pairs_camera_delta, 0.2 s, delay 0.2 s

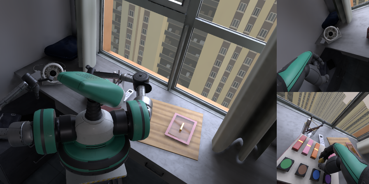R -238 -7 1641, -14 72 68, 87 -24 43, 8, tips 15 34 124, 23 59 125, 6 55 126, -10 43 56, -22 42 51. L -600 13 1391, -12 73 67, 42 65 -64, 23, tips 15 -21 124, 15 -73 126, 7 -44 74, -10 -40 66, -22 -39 60. Base. Camera 2046, 13 -73 -67

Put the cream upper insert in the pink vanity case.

R: position x=-2 y=+8 z=+7 rotation rx=+2.1 ry=+0.5 rz=-0.8 grip=-8 thumb thumb_x=+3 thumb_y=+18 thumb_z=-6 index index_x=-3 index_y=-14 index_z=-6 middle middle_x=+0 middle_y=-4 middle_z=-2 ring ring_x=+0 ring_y=-1 ring_z=+0 little little_x=+0 little_y=+0 little_z=+0 | L: position x=+0 y=+0 z=+1 grip=+1 thumb thumb_x=+0 thumb_y=+0 thumb_z=+0 index index_x=+0 index_y=+0 index_z=+0 middle middle_x=+0 middle_y=+0 middle_z=+0 ring ring_x=+0 ring_y=+0 ring_z=-1 little little_x=+1 little_y=+0 little_z=+0 | base forward=+0 left=+0 turn_left=+0.0
